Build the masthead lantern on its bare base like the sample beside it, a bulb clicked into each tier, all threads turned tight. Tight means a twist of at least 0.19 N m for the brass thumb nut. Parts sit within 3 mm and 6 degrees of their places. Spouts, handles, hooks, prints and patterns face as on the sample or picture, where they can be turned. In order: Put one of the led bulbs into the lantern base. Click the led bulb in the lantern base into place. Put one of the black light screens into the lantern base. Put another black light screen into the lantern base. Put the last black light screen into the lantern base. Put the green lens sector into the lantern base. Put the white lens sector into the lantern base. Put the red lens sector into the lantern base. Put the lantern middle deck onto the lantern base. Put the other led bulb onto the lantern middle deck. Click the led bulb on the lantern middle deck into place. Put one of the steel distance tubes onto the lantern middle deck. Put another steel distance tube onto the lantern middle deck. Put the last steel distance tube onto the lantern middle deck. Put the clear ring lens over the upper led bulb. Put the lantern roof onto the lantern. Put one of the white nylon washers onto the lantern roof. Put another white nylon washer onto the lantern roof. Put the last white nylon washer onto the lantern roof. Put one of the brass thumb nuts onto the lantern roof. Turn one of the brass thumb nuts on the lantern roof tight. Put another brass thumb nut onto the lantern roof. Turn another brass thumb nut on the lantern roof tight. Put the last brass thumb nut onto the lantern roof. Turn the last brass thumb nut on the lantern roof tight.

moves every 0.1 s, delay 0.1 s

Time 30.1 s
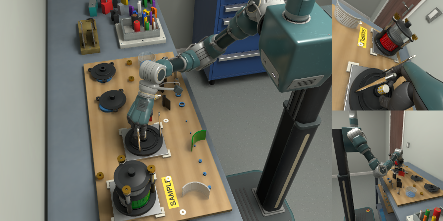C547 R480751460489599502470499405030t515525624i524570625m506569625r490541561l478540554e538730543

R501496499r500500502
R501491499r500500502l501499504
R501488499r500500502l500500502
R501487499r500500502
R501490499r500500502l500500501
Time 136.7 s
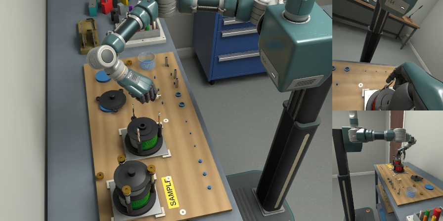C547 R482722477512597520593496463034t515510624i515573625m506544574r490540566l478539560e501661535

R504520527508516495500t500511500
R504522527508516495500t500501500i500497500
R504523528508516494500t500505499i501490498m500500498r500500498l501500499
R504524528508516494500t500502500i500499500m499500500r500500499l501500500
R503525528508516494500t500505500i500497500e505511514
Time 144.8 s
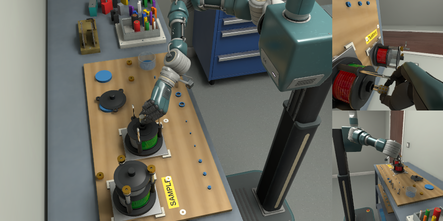C547 R481731460424563484521501402007t516531624i515561626m506545565r490542557l478541552e518681570

R501504499500499500500
R501505499
R501505499500500500500
R502505499
R502505499
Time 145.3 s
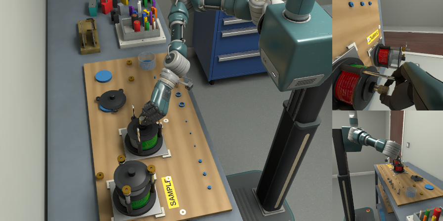C547 R480734460424563484521500402007t516531624i515561626m506545565r490542557l478541552e518682570

R501505499
R501504499
hold
hold
Rt502508498i501492498
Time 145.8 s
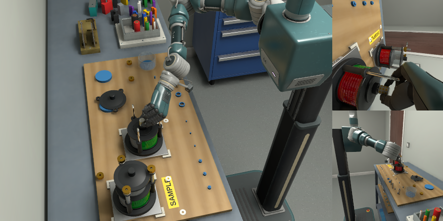C547 R481735460424563484521500402007t515531624i515561626m506545565r490542557l478541552e519683570

Rt501504499i501496499
Rt500499500i500501500
hold
Rt500498500i499502500
Rt500498500i499502500
Rt500497500i499503500
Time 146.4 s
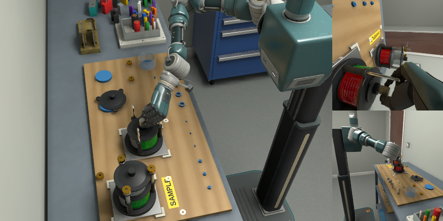C547 R481736460424563484521500402011t515528624i515563626m506545565r490542557l478541552e519684570

Rt501495500i500507500m500499503r500500502l500500502
Rt501497500i500506499m500499505r500500504l500500503
Ri500504499m500501504r500499504l500499503
Rm500500506r500500504
R501496499m500499504r500500502l500500502e498494501
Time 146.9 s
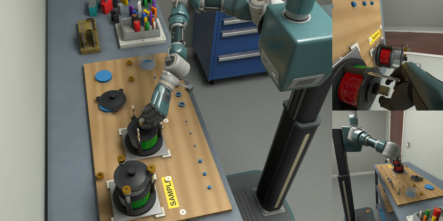C547 R481736460424563484521500402018t515525624i515570625m507545570r490542562l478540556e519684570

R501490499m500499504r500500502l500500502
R501483499500500498500i500499500r500500502
R501478499501500494500l501500502
R500481500503500490500
R499487499504500486500r500499501l501500501
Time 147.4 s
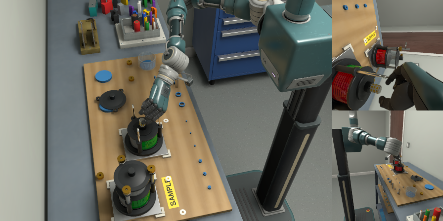C547 R480728460430569485521500402017t515525624i515569625m507544574r490542564l478540558e516674569

R498491498504500483500l500499501
R498493498504500482500
R498494499504500483500r500499501
R498494499504500483500l501500500
R498494499504500482500e494478487
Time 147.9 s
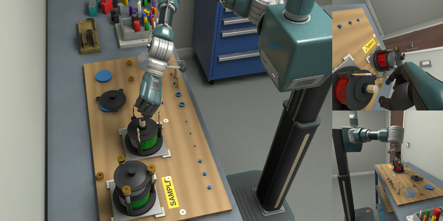C547 R479725460454588490521500402017t515525624i515569625m507544574r490540566l478539559e512658564

R498495499504501482500
R498496498504501484500
R499496498503500485500
R500497499502500488500
R501498499502500492500
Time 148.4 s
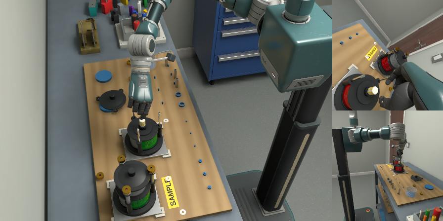C547 R478723460480598496520500402017t515525624i515569625m507544574r490540566l479539559e509656558

R501499499501500495500
hold
hold
hold
Rt500498501i500502501m500500502
Rt499490502i501512502m499501514
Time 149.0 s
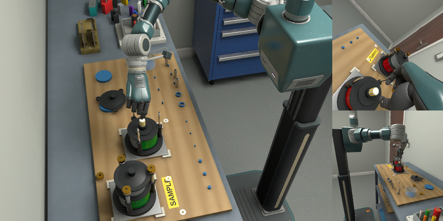C547 R478723460485599497520500402018t515524624i515570625m507544574r490540566l479539559e508657558

Rt499477501i503524501m498515536
Rt500469499i506530499m498541547
Rt501473497i505523498m498559536
R502499499i506514498m502548517
Rm502528502
